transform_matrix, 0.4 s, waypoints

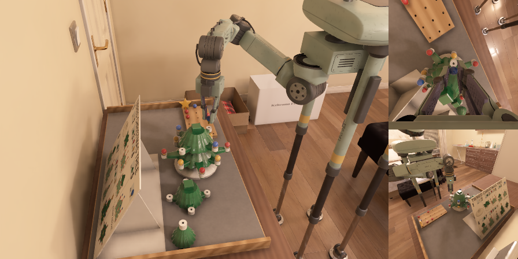R 605 55 187, 0 0 -100, -86 51 0, 17. Base. Camera 798 901 756, -13 -80 -59, -99 16 0
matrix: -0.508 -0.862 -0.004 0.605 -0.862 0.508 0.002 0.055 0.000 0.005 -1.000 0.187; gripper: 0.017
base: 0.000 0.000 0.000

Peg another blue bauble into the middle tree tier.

matrix: -0.502 -0.865 -0.001 0.604 -0.865 0.502 0.000 0.054 0.001 0.001 -1.000 0.176; gripper: 0.011
